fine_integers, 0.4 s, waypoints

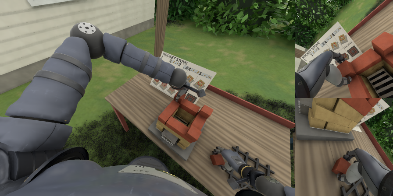R 257 -357 827, -1 -1 -100, 97 26 -1, 42, tips 15 18 124, 23 75 125, 6 75 125, -10 40 64, -21 39 58. L 508 -99 1018, 0 1 -100, -87 50 1, 49, tips 16 -13 125, 23 -78 125, 6 -77 126, -10 -43 56, -22 -42 51. Base. Camera 123 15 1467, 59 12 -80, 21 -98 0
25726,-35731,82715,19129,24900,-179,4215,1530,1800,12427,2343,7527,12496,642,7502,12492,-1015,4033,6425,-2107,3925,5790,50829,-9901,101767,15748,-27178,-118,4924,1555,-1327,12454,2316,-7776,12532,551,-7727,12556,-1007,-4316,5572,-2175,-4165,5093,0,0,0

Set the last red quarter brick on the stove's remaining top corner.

25748,-35773,82701,18975,24951,-228,2715,1930,6100,10827,2143,5127,11896,542,5102,11692,-1010,4022,6034,-2007,3925,5490,50786,-9900,101803,15745,-27177,-127,6214,1534,-827,12442,2316,-8476,12532,653,-8480,12561,-1002,-4069,6341,-2078,-3920,5755,-1,0,0
